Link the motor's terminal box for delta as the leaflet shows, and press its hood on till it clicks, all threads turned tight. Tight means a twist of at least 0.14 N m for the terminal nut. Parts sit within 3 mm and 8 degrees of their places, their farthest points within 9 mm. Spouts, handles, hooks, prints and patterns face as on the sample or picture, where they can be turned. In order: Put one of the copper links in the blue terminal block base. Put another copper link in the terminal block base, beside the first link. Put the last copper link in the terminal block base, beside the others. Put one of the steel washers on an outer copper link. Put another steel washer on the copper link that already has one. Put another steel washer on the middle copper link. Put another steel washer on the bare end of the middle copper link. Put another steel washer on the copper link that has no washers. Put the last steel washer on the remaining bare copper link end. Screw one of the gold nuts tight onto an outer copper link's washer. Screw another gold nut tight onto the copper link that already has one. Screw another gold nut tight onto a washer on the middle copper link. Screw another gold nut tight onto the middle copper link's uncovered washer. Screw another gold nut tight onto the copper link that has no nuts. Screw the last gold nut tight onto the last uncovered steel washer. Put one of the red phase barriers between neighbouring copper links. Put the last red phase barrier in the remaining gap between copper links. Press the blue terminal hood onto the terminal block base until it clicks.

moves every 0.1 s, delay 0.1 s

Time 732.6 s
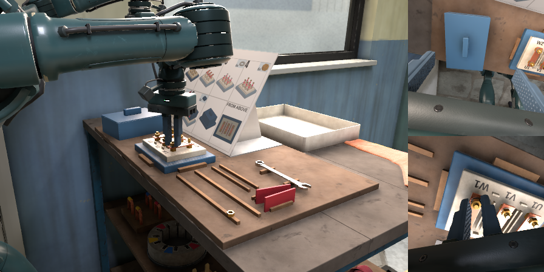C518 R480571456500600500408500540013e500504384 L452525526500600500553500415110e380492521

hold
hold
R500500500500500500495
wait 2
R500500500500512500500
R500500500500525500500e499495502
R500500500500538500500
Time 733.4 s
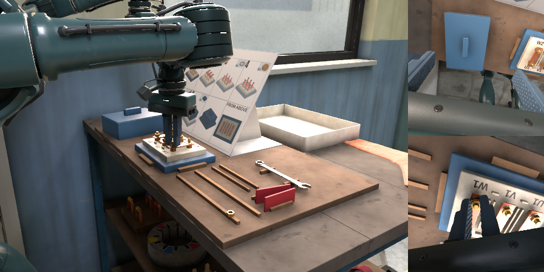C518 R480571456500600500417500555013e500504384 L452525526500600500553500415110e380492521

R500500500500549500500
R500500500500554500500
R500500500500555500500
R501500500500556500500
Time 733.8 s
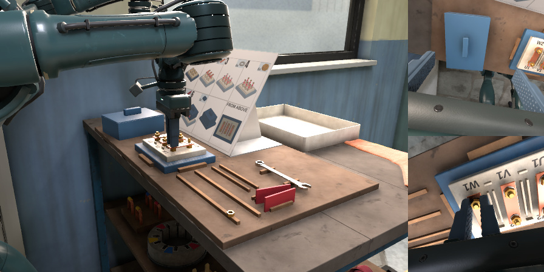C518 R480571456500600500476500597013e500503384 L452525526500600500553500415110e380492521

R501500500500556500500
R501500500500555500500
R501500500499555500500e499494500
R501500499499556500500
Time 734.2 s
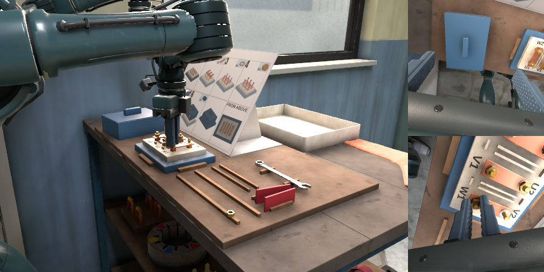C518 R480571456500600501554500584013e499501385 L452525526500600500553500415110e380492521

R501500499500556500500
R501500499500556500500
R501500499500555500500
R500500499500555500500
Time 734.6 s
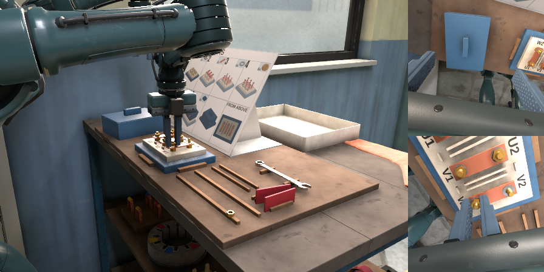C518 R480572456500600501598500520013e499500385 L452525526500600500553500415110e380492521

R500500499500556500500e498494503
R500500499500555500500
R500500499500556500500
R500500499500555501500
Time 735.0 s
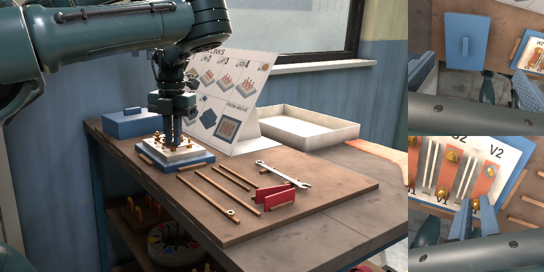C518 R481572456501600500582500443013e498497386 L452525526500600500553500415110e380492521

R500500499500555501500e498493502
R500500499500556500500
R500500499500556500500
R500500499500556500500
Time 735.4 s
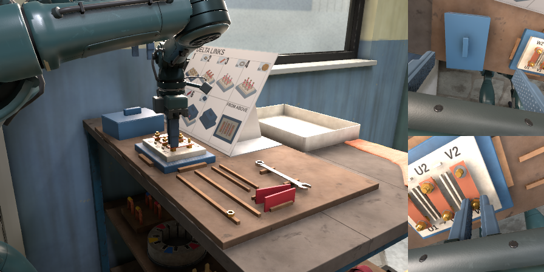C518 R481572456500600500515500401013e498495386 L452525526500600500553500415110e380492521

R500500500500556500500
R500500500500555500500
R500500500500553500500
R500500500500545500500
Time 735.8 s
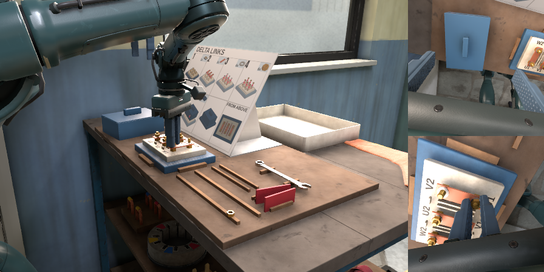C518 R480572456500600500440500420013e497492387 L452525526500600500553500415110e380492521

R500500500500532500510
R501500500500518500506
hold
hold
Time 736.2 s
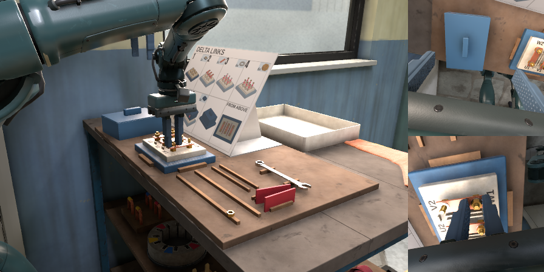C518 R481572456500600500419500442019e496491387 L452525526500600500553500415110e380492521

R500500500500498500500
R499500500500489500500
R499500500500478500500
R500500500500464500500
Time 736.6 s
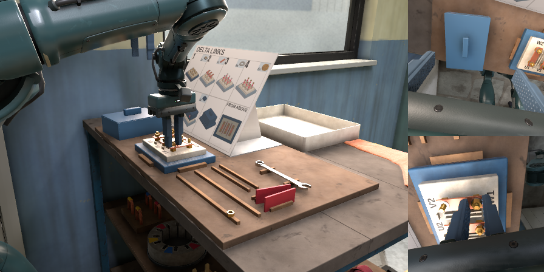C518 R480572456500600500429500430019e497492387 L452525526500600500553500415110e380492521

R500500500500453500500
R500500500500449500500e501504500
R500500500500449500500
R500500500500447500500
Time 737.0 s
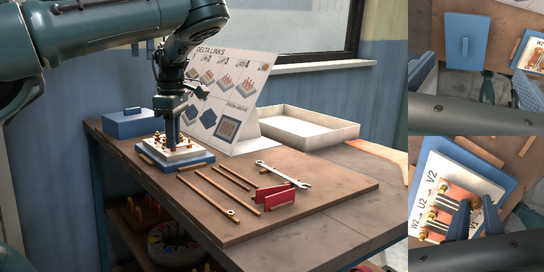C518 R480572456500600500482500402019e497494386 L452525526500600500553500415110e380492521

R500500500500448500500
R500500500500447500500
R500500500500447500500
R500500500500447500500
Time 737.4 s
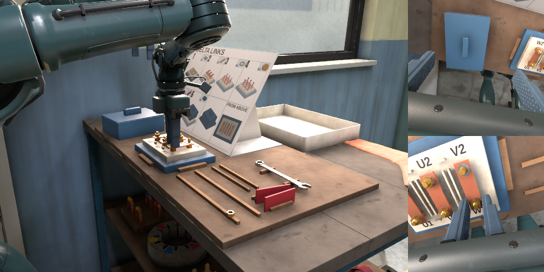C518 R481572456500600500562500422019e498497386 L452525526500600500553500415110e380492521

R500500500500447500500
R500501500500447500500
R500500500500447500500
R500500500500448500500e500500500
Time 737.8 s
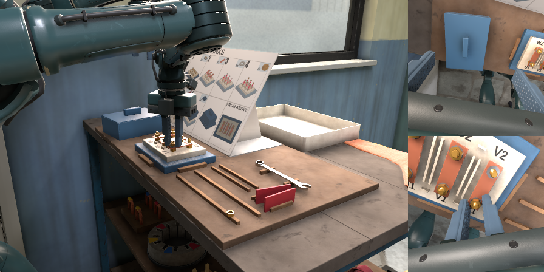C518 R481572456500600500598500478019e499499385 L452525526500600500553500415110e380492521

R500500500500448500500
R500500500500448500500
R500500500500448500500
R500501500500448500500
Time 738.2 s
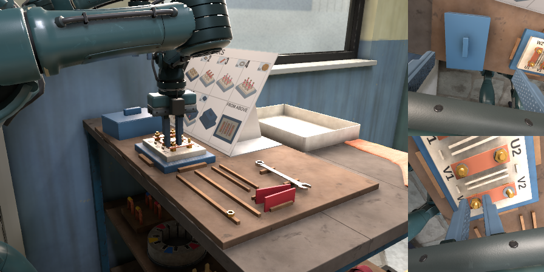C518 R481572456500600500586500551019e499500385 L452525526500600500553500415110e380492521

R500500500500447500500
R500500500500448500500
R500500500499449500500
R500500500499458500500
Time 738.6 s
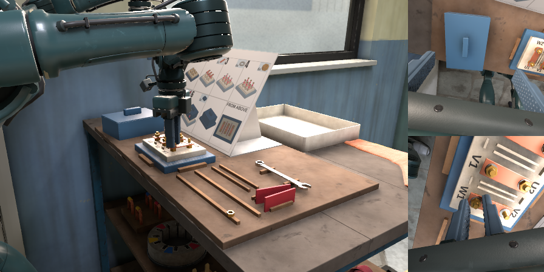C518 R481572456500600500518500598019e499502385 L452525526500600500553500415110e380492521

R499500500500470501500
R500500500500484501500
R500500500500494500500
R500500500
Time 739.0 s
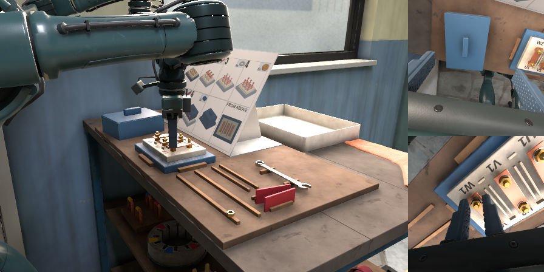C518 R481572456499600500490500600019e500503385 L452525526500600500553500415110e380492521

R500500500500500500481
hold
hold
hold
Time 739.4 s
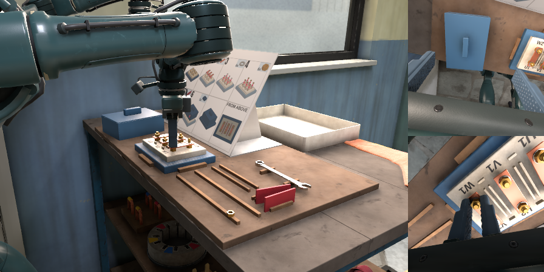C518 R481572456499600500490500599013e500503385 L452525526500600500553500415110e380492521

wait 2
R500500500500510500500
R500500500500521500500
R500500500500534500500
R500500500500544499500e499494501
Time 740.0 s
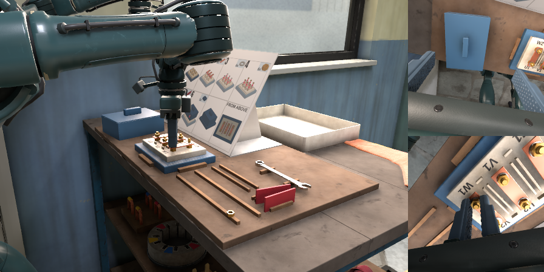C518 R481572456499600500510500600013e500503385 L452525526500600500553500415110e380492521

R500500500500550499500
R500500500500550500500
R500500500500550500500
R500500500500550500500
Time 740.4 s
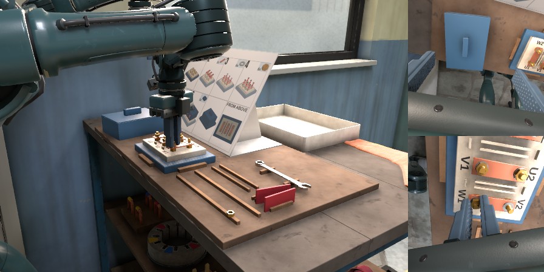C518 R480572456500600500566500576013e499501385 L452525526500600500553500415110e380492521

R500500500500551500500
R500500500500550500500e498492502
R500500500500551500500
R500500500500550500500
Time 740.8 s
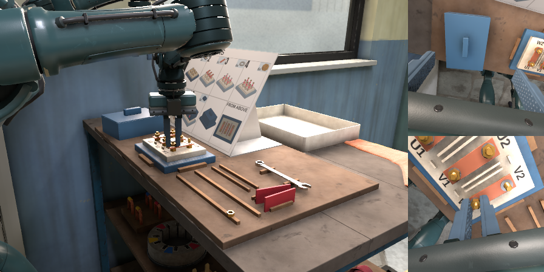C518 R480572456500600500600500503013e499499385 L452525526500600500553500415110e380492521

R500500500500550500500
R500500500500550500500
R500500500500549500500
R500500500500548500500
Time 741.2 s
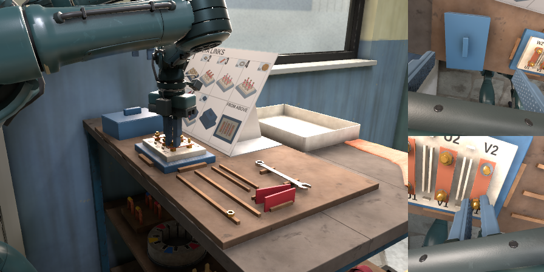C518 R480572456500600501577500436013e498497386 L452525526500600500553500415110e380492521

R500500500500539500500
R500500500500529500500
R501500500500523500500
R501500500500522500500
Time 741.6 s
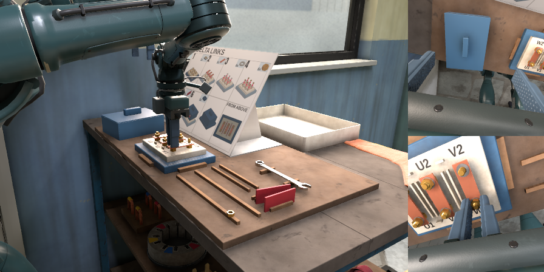C518 R480572456500600501535500406013e498496386 L452525526500600500553500415110e380492521

R501500500500522500500
R501500500500522500500
R501500500500522500500
R501500500500521500500
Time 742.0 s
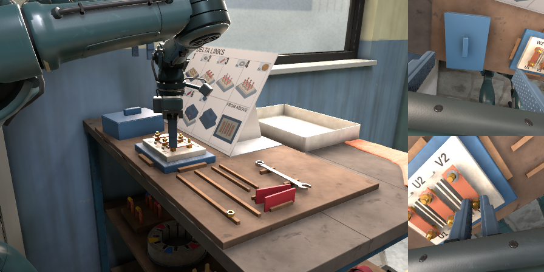C518 R480572456500600501509500400013e498495386 L452525526500600500553500415110e380492521

R501500500500517500500
R500500500500495500500
hold
hold
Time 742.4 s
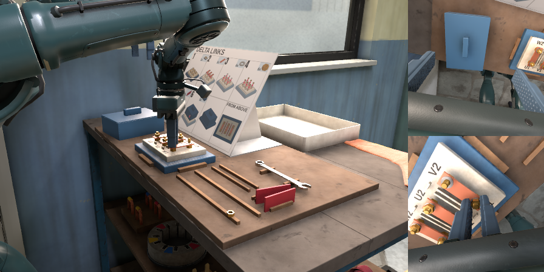C518 R480572456500600500497500400013e498495386 L452525526500600500553500415110e380492521

hold
hold
R500500500500499500510
R500500500500499500506
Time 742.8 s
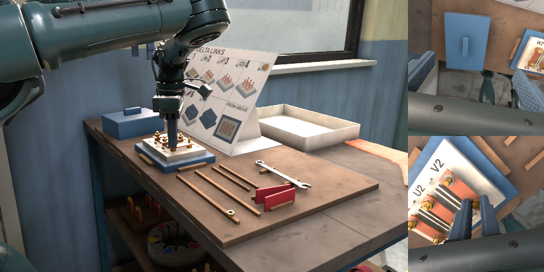C518 R480572456500600500498500400018e498495386 L452525526500600500553500415110e380492521

hold
hold
R500498500
R500494500
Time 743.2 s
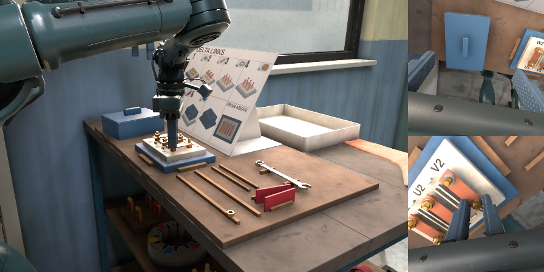C518 R480572456500600500499500400019e498495386 L452525526500600500553500415110e380492521

R501489498500498500504
R503485494500496500500
R507484486500493500500
R512489474500489500500
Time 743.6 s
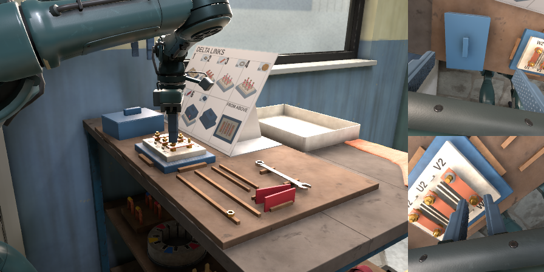C518 R482566453500600501504501400023e499492382 L452525526500600500553500415110e380492521

R517495463500486500500
R521500456500484500500
R522502453499483500500
R523503452499483500500
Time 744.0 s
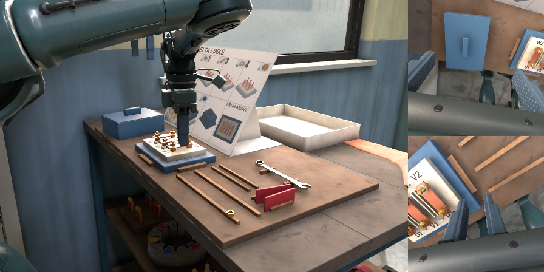C518 R489565439500600501523501403023e504491370 L452525526500600500553500415110e380492521

R523503452499483500500
R522503453500483501500
R522502453500483501500e499501452
R523503452499483500500
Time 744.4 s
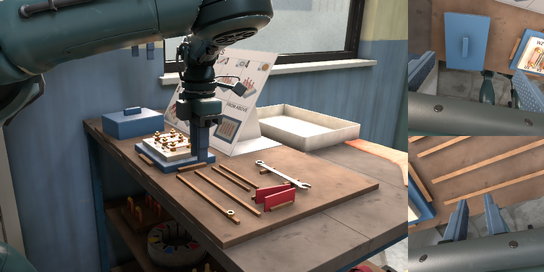C518 R500566416500600501549501413023e507492343 L452525526500600500553500415110e380492521

R523503453499483499500
R521504454499483500500
R520505458500484500500
R517509463500486500500
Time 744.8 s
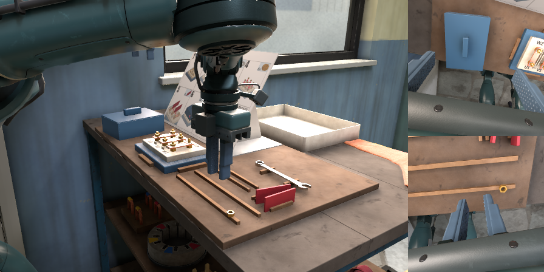C518 R510568397500600500569500428023e503495324 L452525526500600500553500415110e380492521

R513514473499488500500
R507518485499490500500
R503519495500493500500
R501514499500496500500
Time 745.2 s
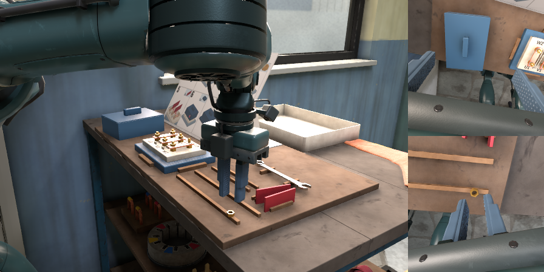C518 R514575390500600500579500438023e502499318 L452525526500600500553500415110e380492521

R500508500500498500500
R500503500
hold
hold
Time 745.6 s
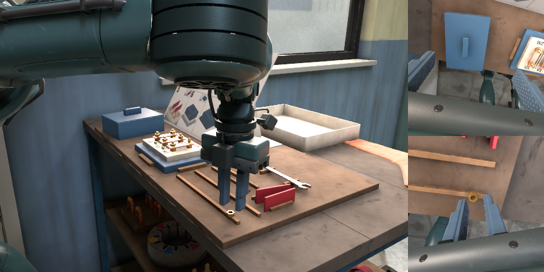C518 R514577390500600500580500440023e502500319 L452525526500600500553500415110e380492521

R499503501
R498507502
R498510502
R499510502e502500505
R500508501
